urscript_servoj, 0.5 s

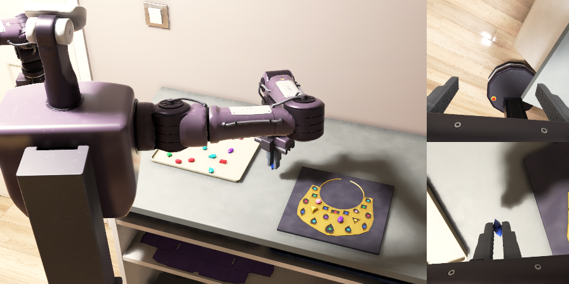R joints 75 89 -92 100 -73 -3 -41, 369 -487 60, 0 0 -100, -62 -78 0, 11. L joints 123 39 -124 106 -72 21 153, 477 193 200, 0 0 -100, 0 -100 0, 110. Torso joints 785. Base. Camera -1090 -348 1320, 78 2 -63, 0 -100 -3
servoj([1.3174, 1.5519, -1.6135, 1.7468, -1.2759, -0.0602, -0.7126]) # right
rq_move(229) # right
servoj([2.1427, 0.6787, -2.1619, 1.8494, -1.2490, 0.3607, 2.6692]) # left
rq_move(0) # left
set_torso([0.785])
set_base([0.000, 0.000, 0.0000])

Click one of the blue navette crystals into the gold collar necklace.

servoj([1.3391, 1.9120, -1.7397, 1.8889, -1.1747, -0.0478, -0.9877]) # right
rq_move(255) # right
servoj([2.1449, 0.6755, -2.1667, 1.8458, -1.2457, 0.3637, 2.6683]) # left
set_base([0.000, 0.000, 0.0001])
